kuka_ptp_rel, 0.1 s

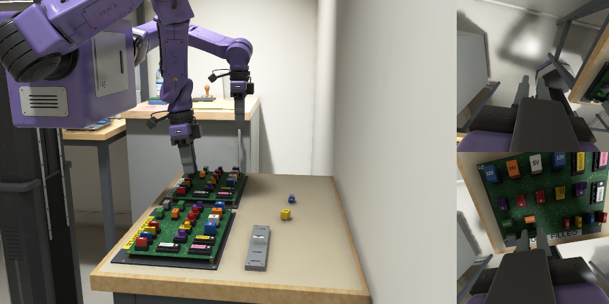R joints 125 -11 54 117 -66 -52 128, 306 49 44, 15 -3 -99, 0 -100 3, 18. L joints 165 75 7 123 71 89 -171, 402 365 127, 1 0 -100, 0 -100 0, 19. Torso joints 737. Base. Camera 560 -996 357, -14 96 -24, 99 14 -1

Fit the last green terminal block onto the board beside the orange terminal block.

R: PTP_REL {A1 -0.16, A2 -0.27, A3 0.02, A4 -0.34, A5 0.10, A6 -0.04, A7 -0.04}
R: GRIP(0.2)
